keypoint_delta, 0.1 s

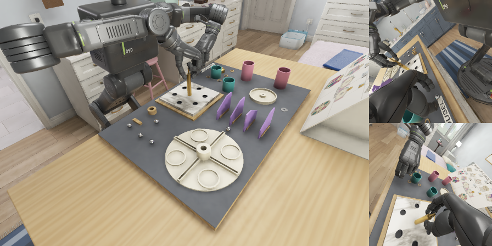R -2 339 651, 0 100 0, 92 0 39, 13, tips 15 33 124, 24 61 125, 7 61 125, -10 40 66, -21 39 59. L 55 407 874, 0 100 0, 65 0 76, 30, tips 15 -24 124, 24 -70 125, 6 -69 125, -10 -40 66, -21 -39 60. Base. Camera 1341, -3 66 75, 100 5 0

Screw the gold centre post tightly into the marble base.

R500500501503499510497499489t500501500i500499500m500496500r500500500l500500500 L500500500497499497502500504t500500500i500500500m500500500r500499500l500500501 B500500500
